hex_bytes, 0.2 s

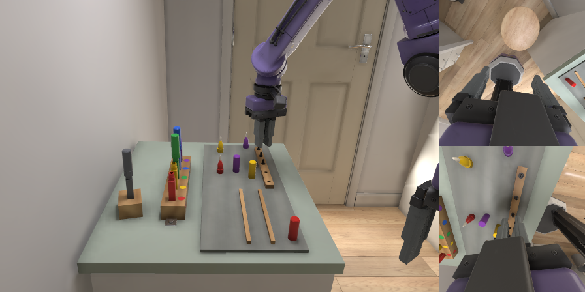R 125 339 814, 1 100 0, 93 0 38, 16. L 257 256 260, 0 100 0, -58 0 82, 94. Camera 421, 1 40 92, 100 -3 0

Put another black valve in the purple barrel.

7FD80B8048137FE7F9D50800800800800800800000
